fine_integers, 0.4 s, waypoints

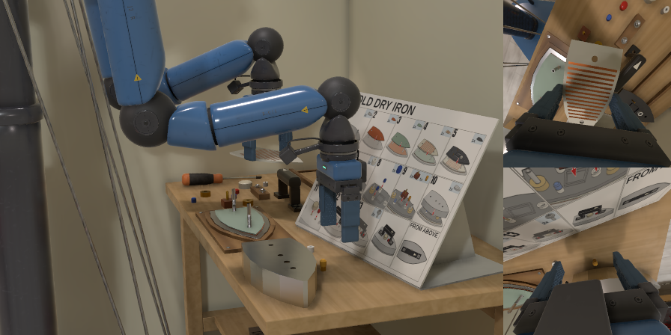R 420 -300 872, 0 0 -100, 0 -100 0, 94. L 399 65 938, 0 0 -100, 91 41 0, 87. Base. Camera -77 -1615 1296, 25 94 -22, 97 -26 -3
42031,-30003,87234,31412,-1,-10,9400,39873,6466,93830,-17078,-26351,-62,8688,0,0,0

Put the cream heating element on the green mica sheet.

42045,-30003,87229,31414,0,-3,9400,33021,-487,92233,-21414,-22873,-15,7682,14,7,0
